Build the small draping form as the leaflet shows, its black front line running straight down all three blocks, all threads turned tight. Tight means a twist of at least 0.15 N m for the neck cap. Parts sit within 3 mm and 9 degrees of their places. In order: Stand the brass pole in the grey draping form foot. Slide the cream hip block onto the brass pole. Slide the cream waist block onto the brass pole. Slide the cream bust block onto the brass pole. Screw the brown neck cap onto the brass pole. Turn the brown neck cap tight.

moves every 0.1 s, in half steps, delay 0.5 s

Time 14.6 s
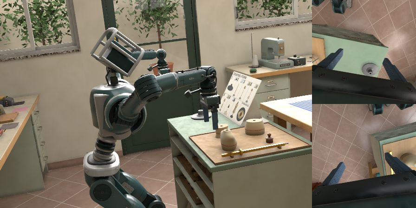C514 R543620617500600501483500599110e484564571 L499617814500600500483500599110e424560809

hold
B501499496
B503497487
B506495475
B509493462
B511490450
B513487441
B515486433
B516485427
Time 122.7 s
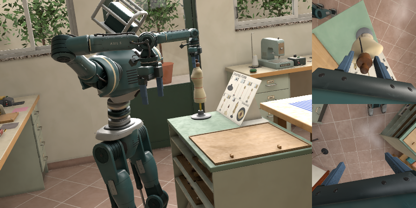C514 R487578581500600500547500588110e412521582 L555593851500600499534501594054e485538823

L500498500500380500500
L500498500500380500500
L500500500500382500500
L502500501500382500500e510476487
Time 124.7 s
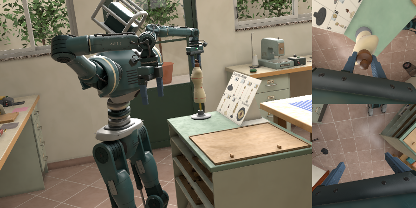C514 R487578581500600500547500588110e412522582 L555593851500600500411500454038e488528819

L500504500500620500500
L500504500500618500500
L500504500500618500500
L498504499499620502500
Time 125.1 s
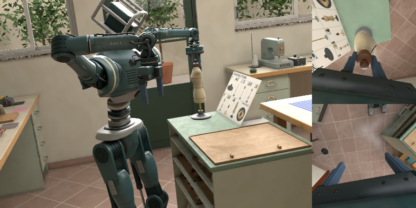C514 R487578581500600500547500588110e412522582 L555592851500600499408501540038e486532821

L498504499499620502500
L498504499497620500500e500510503
L500504500497620500500
L498504499497620500500
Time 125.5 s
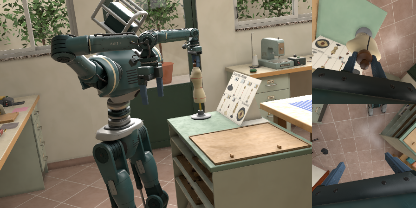C514 R487578581500600500547499588110e412522582 L555592851500600500473500596038e486536822

L498504499499618502500
L498504499499618502500
L498504499499620502500
L497504500499620502500
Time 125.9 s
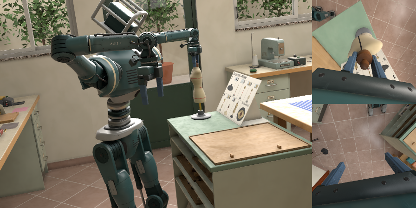C514 R487578581500600500547499588110e412522582 L555592851500600500558499581038e485539823

L499504502500620503500
L500504500500610503500
L500504500500570503500
L499504502500526500500
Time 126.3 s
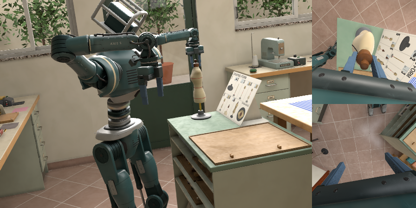C514 R487578581500600500547499588110e412522582 L556592851501600500600499506038e485542824

hold
hold
L500504500500498500516
hold
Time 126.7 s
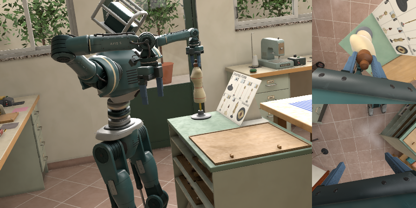C514 R487578581500600500547499588110e412522582 L556592851500600499569499428038e485544825

hold
hold
L499500502500492500500
L499500502499452502500
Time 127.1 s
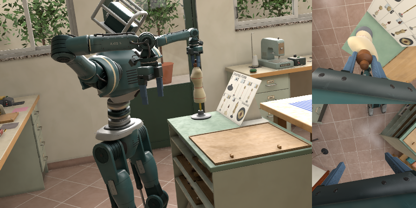C514 R487578581500600500547499588110e412522582 L555592851500600499560499420038e485545825

L500500500499408502500
L501500498502388501500
L500500500502384501500
L500498500500384500500e498484496
